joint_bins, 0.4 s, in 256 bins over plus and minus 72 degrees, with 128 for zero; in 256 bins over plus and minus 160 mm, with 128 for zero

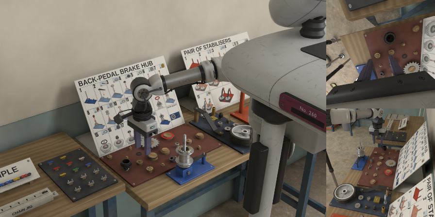R joints 39 100 -98 110 -83 79 -26, 696 122 97, -1 0 -100, 100 9 -1, 45. Torso joints 658. Camera -442 791 948, 74 -49 -47, -55 -84 1

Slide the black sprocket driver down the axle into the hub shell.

114 122 123 111 125 126 126 104 128
